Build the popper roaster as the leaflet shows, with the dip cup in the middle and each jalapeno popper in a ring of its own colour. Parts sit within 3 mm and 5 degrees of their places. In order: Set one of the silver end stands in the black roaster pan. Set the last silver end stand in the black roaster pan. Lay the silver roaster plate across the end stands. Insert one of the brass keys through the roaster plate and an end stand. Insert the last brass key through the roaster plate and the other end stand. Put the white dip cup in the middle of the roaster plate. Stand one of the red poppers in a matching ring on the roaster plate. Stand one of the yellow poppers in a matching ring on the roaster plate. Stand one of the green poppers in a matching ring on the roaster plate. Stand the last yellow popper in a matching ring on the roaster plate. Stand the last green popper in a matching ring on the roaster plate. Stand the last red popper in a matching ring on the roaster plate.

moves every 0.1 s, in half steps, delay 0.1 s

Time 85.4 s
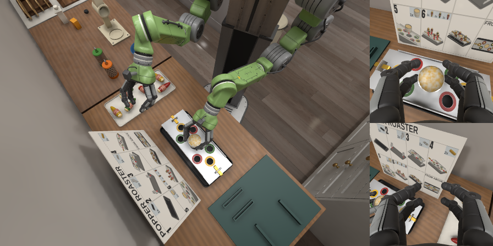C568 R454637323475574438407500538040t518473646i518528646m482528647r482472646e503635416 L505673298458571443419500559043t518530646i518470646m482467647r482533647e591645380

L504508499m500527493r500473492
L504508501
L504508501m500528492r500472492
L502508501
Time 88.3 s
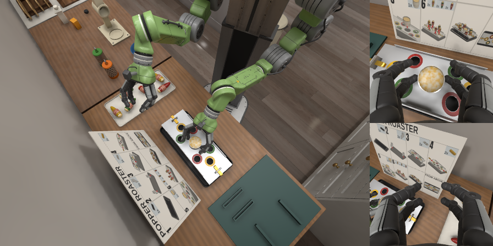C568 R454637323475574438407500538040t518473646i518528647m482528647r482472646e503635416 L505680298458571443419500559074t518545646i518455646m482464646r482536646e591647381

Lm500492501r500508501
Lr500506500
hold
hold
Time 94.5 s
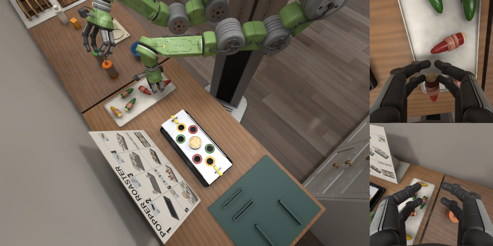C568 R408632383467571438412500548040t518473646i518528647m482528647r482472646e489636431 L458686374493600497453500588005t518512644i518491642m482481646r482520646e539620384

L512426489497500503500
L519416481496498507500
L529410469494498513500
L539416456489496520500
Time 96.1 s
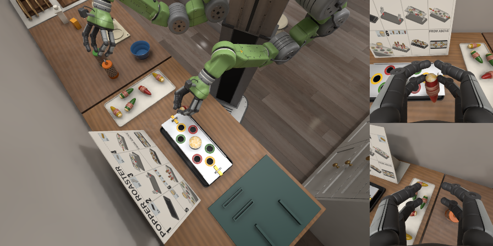C568 R408632383467571438412500548040t518473646i518528647m482528647r482472646e489636431 L493655324438563453440501580005t518512644i518491642m482481646r482520646e596638387

L541522452486494519500
L527522469492496512500
L514518483496498507500
L506510494
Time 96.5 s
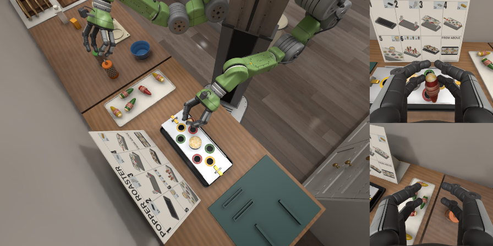C568 R408632383467571438412500548040t518473646i518528647m482528647r482472646e488636431 L500659315433551446437500578005t518512644i518491642m482481646r482520646e604644391

L504504499
hold
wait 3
L501498503
hold
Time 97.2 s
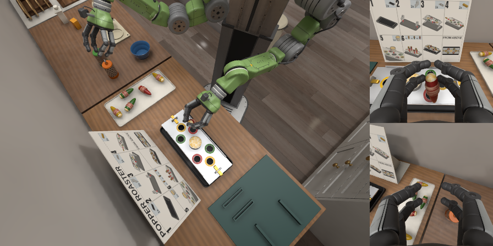C568 R408632383467571438412500548040t518473646i518528647m482528647r482472646e489636431 L500660314433550445437500578005t518512644i518491642m482481646r482520646e605644391

hold
hold
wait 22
L495512488e491492495
L490526474
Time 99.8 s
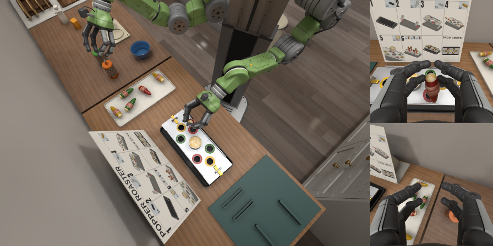C568 R408632383467571438412500548040t518473646i518528647m482528647r482472646e489636431 L500660314433550446437500578005t518512644i518491642m482481646r482520646e605644391

L489532469
L492536472
L501534492
L510532509
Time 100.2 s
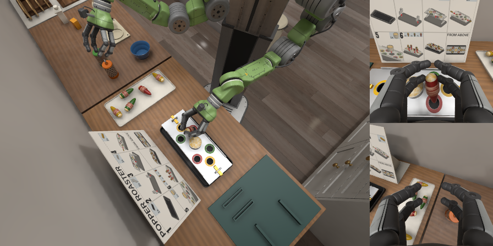C568 R408633383467571438412500548040t518473646i518528647m482528647r482472646e489636431 L497668308433550446437500578005t518512644i518491642m482481646r482520646e601645388

L514526515
L512518514
L510508514
L512502514
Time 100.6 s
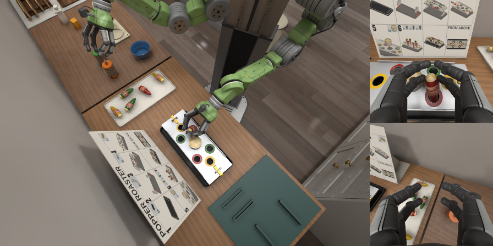C568 R408632383466571438412500548040t518473646i518528646m482528647r482472646e489636431 L499673311433550445437500578005t518512644i518491642m482481646r482520646e603646390

L515500519
L516500522
L515502519
L512506514
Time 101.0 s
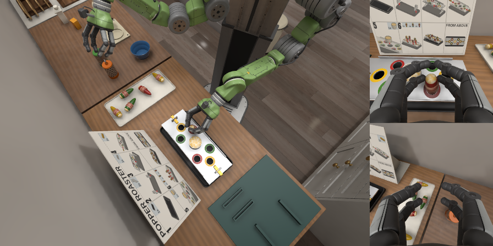C568 R408633383467571438412500548040t518473646i518528646m482528647r482472646e489636431 L502674314433550445437500578005t518512644i518491642m482481646r482520646e607646393

L508510509
L503510503
L501506503
hold
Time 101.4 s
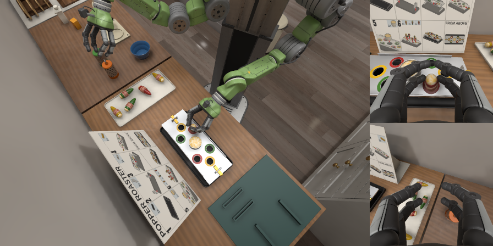C568 R408632383467571438412500548040t518473646i518528647m482528647r482472646e489636431 L503675316433550445437500578005t518512644i518491642m482481646r482520646e609646394

hold
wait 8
Lt500502500i500498501m500508497r500492497
Lt500508502i500490503m500500499r500499499
Lt500514503i500483504m500493501r500506501
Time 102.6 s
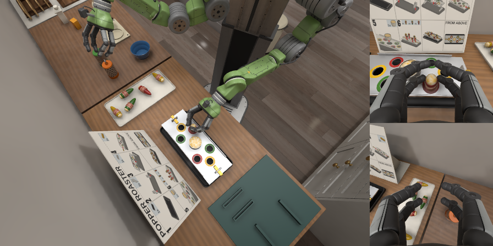C568 R408632383467571438412500548040t518473646i518528647m482528647r482472646e489636431 L503675316433550445437500578007t518514644i518490643m482481646r482520646e609646394

Lt500513502i500483503m500491501r500508501
Lt500508501m500491501r500508501
Lm500495501
Lm500498500r500502500
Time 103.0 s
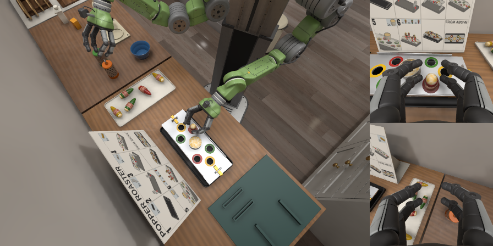C568 R408632383467571438412500548040t518473646i518528647m482528647r482472646e489636431 L503676316433550446437500578038t518528646i518473646m482472646r482528647e609646394

hold
hold
L501478503500502500500
L497460510500506500500
L486464531500516500500
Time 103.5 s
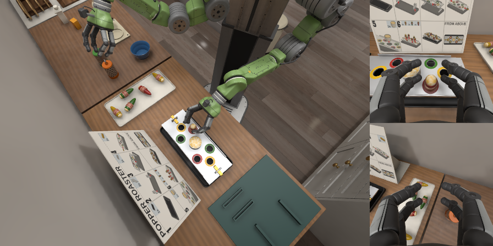C568 R408632383467571438412500548040t518473646i518528647m482528647r482472646e489636431 L503673316432550446438500579040t518528646i518472646m482472646r482529647e609646394

L474480555500528500500
L469488566499536502500
L465494569499538502500
L465500569500538500500
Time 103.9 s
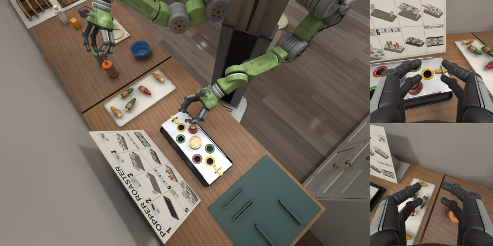C568 R408632383467571438412500548040t518473646i518528646m482528647r482472646e489636431 L496669328422550462456500590040t518528646i518472646m482472646r482529647e609645394

L465500569500540500500
L465500569499540502500
L465500569501538503500
L464500568502538501500
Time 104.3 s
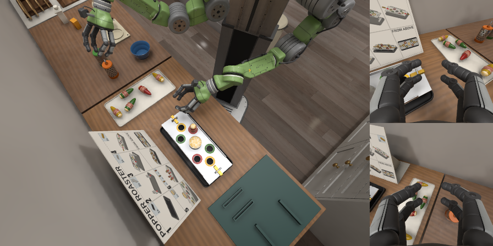C568 R408632383467571438412500548040t518473646i518528646m482528647r482472646e489636431 L489669342415549482480501598040t518528646i518472646m482472646r482529647e608645393

L464500568500538500500
L466498567500538500500
L465498569502540501500
L464500568502540501500
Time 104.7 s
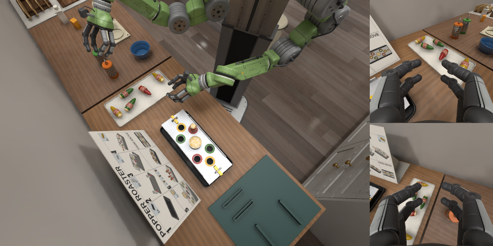C568 R408632383467571438412500548040t518473646i518528646m482528647r482472646e489636431 L480669359414549509511501599040t518528646i518472646m482472646r482529647e603646390

L464502568500538500500
L464506568500538500500
L462512572502538501500
L462528574502536501500
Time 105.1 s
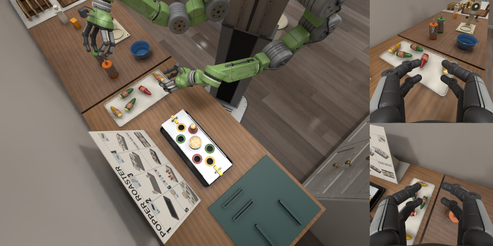C568 R408632383466571438412500548040t518473646i518528646m482528647r482472646e489636431 L471670375420549534539500592040t518528646i518472646m482472646r482529647e593647386

L462540574500536500500
L467544563500530500500
L474544548500520500500
L484534531500512500500
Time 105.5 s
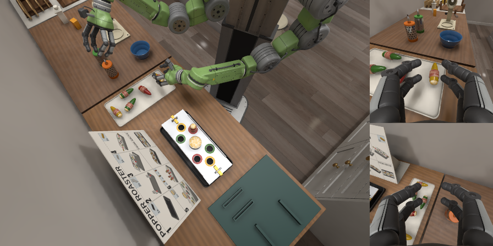C568 R408633383466571438412500548040t518473646i518528647m482528647r482472646e489636431 L463679390430549552560500580040t518528646i518472646m482472646r482529647e582647383

L494520519499508502500
L499510508
L501502503
hold
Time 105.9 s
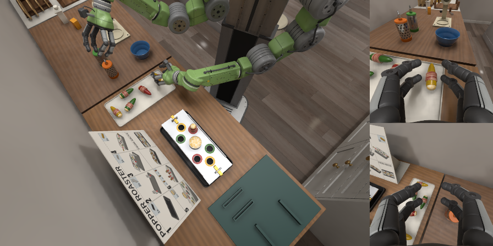C568 R408632383467571438412500548040t518473646i518528647m482528647r482472646e489636431 L461683394432549555564501577040t518528646i518472646m482472646r482529647e578648382

hold
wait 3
L504512499
L507526498503500499500
L505532497
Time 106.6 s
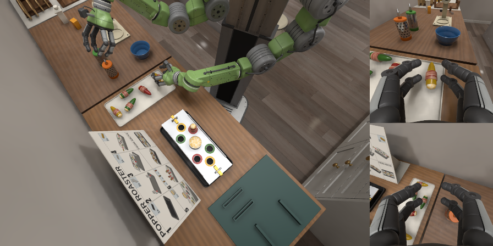C568 R408632383467571438412500548040t518473646i518528646m482528647r482472646e489636431 L462685394433549555564500577040t518528646i518472646m482472646r482529647e578649382

L505532497t500498500i500502500m500502500r500497500
L504524499t500492500i500507500m500508500r500492500
L504516501t500489500i500511500m500512500r500488500
L502508501t500489500i500511500m500512500r500489500
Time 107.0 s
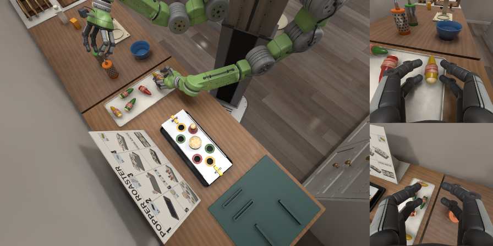C568 R408632383467571438412500548040t518473646i518528647m482528647r482472646e489636431 L462691393433549556563499577035t518525646i518474646m482474646r482526647e577650382

Lt500499500i500503500m500503499r500496499
Lt500499499i500504498m500507497r500492497
Lt500496497i500508496m500512495r500487495
Lr500487495
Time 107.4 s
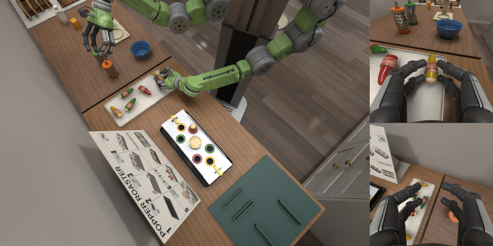C568 R408632383467571438412500548040t518473646i518528647m482528647r482472646e489636431 L462692393433549556563499577019t518518646i518483646m482479647r482521647e577650382

hold
hold
hold
L502480501
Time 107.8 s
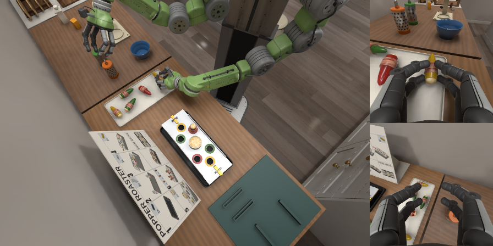C568 R408632383467571438412500548040t518473646i518528646m482528647r482472646e489636431 L462692393433549556563499577006t518513643i518490642m482480646r482520646e577650382

L502458501
L502440501
L504432501
L506428496498500499500
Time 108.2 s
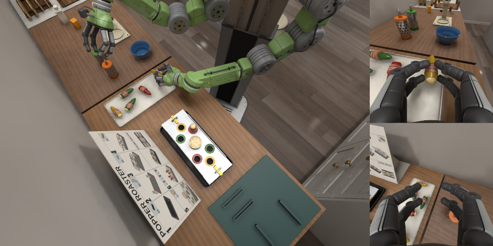C568 R408632383467571438412500548040t518473646i518528647m482528647r482472646e489636431 L462683393433549556563499577006t518513643i518490642m482480646r482520646e578649382

L510426488498496499500
L516418476497492495500
L522412463494488492500
L532418447495482488500
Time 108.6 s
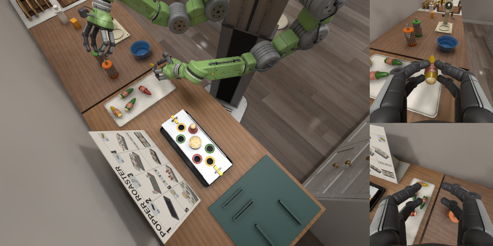C568 R408632383467571438412500548040t518473646i518528647m482528647r482472646e489636431 L464666389432552551560499580006t518513643i518490642m482480646r482520646e580644382

L540436435497476482500
L543460425496474480500
L544480422498472479500
L545492420499472477500
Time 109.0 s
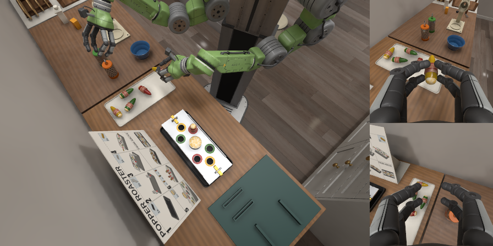C568 R408632383467571438412500548040t518473646i518528647m482528647r482472646e489636431 L472654374431562537544495590006t518513643i518490642m482480646r482520646e583638381

L545498418499472477500
L545498418499472477500
L545498418499470477500
L545498418500470475500
